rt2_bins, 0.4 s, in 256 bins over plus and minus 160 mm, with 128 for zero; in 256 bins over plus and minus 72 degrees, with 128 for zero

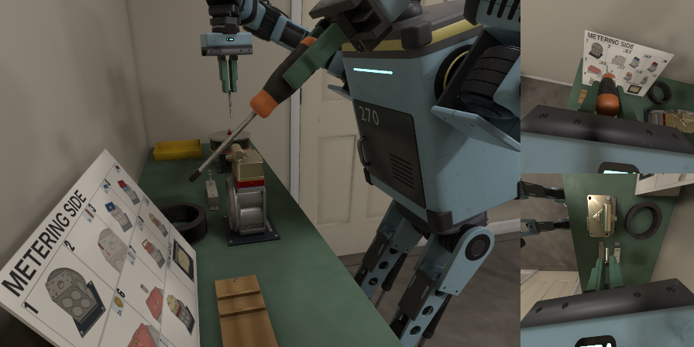R 461 -86 1196, -1 0 -100, 97 24 -1, 10. L 442 363 1251, 73 0 -68, 1 -100 0, 29. Base. Camera 556 735 1276, -19 -92 -35, -98 21 -3

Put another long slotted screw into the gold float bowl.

0 103 188 109 129 128 113 255 128 128 128 128 128 128 229 128 128 128
